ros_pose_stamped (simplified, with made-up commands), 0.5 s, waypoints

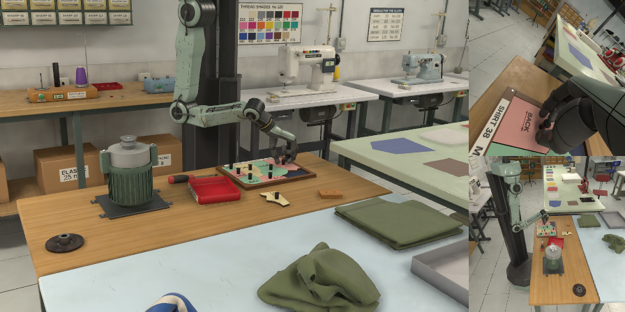R 76 365 38, -4 6 -100, -52 85 7, 24, tips 19 35 149, 31 77 150, 8 81 150, -13 49 77. Base. Camera 1929 602 679, -92 -22 -32, -24 97 2
pose: {position: {x: 0.0762, y: 0.3655, z: 0.0379}, orientation: {x: 0.268, y: -0.963, z: -0.034, w: 0.009}}
gripper: {position: 0.0243}
thumb: {thumb_x: 0.0192, thumb_y: 0.0353, thumb_z: 0.1489}
index: {index_x: 0.0308, index_y: 0.0768, index_z: 0.1502}
middle: {middle_x: 0.0076, middle_y: 0.0806, middle_z: 0.1498}
ring: {ring_x: -0.0134, ring_y: 0.0487, ring_z: 0.0765}
base: {forward: 0.0000, left: 0.0000, turn_left: 0.000}

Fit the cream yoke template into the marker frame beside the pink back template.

pose: {position: {x: 0.1195, y: 0.3709, z: 0.0882}, orientation: {x: 0.268, y: -0.963, z: -0.034, w: 0.009}}
gripper: {position: 0.0254}
thumb: {thumb_x: 0.0194, thumb_y: 0.0343, thumb_z: 0.1489}
index: {index_x: 0.0308, index_y: 0.0780, index_z: 0.1502}
middle: {middle_x: 0.0086, middle_y: 0.0789, middle_z: 0.1497}
ring: {ring_x: -0.0134, ring_y: 0.0487, ring_z: 0.0795}
